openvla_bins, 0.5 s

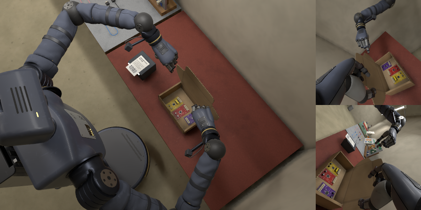R 189 40 920, 27 -17 95, -50 -86 -1, 41, tips 15 8 124, 15 85 125, 6 44 74, -10 40 66, -22 39 60. L 42 -169 923, 22 29 93, -62 -70 36, 20, tips 15 -22 124, 15 -71 125, 6 -44 74, -10 -40 66, -22 -39 59. Base. Camera 1115, -4 -31 -95

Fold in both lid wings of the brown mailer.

148 125 120 116 136 60 58 128 131 128 128 121 128 129 128 128 128 128 127 129 128 128 145 117 137 142 169 180 53 128 128 128 128 128 128 128 128 128 128 128 128 128 128 128 128 128 128
